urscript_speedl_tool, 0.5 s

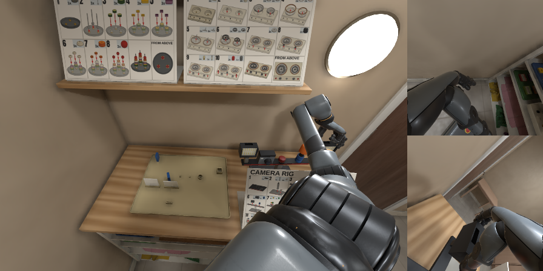R 571 514 509, 2 96 -27, 100 -2 -1, 88, tips 17 -5 124, 28 100 125, 6 99 124, -13 42 58. L -358 930 -129, 41 60 69, 81 -59 3, 96, tips 17 13 122, 29 -106 123, 6 -107 125, -18 -107 121. Base. Head -40 42. Camera 1655, 0 67 74, 100 0 0

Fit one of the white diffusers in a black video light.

speedl(in_tool([-0.015, 0.002, -0.025, 0.00, 0.00, -0.02]), a=5) # right
rq_move(10) # right
set_thumb([0.000, 0.000, 0.000]) # right
set_index([0.000, 0.000, 0.000]) # right
set_middle([0.000, 0.000, 0.000]) # right
set_ring([0.000, -0.003, 0.012]) # right
speedl(in_tool([0.000, 0.000, 0.000, 0.00, 0.00, 0.00]), a=5) # left
rq_move(0) # left
set_thumb([0.000, 0.000, 0.000]) # left
set_index([0.000, 0.000, 0.000]) # left
set_middle([0.000, 0.000, 0.000]) # left
set_ring([0.000, 0.000, 0.000]) # left
set_base([0.000, 0.000, 0.000])
set_head([0.00, 0.00])
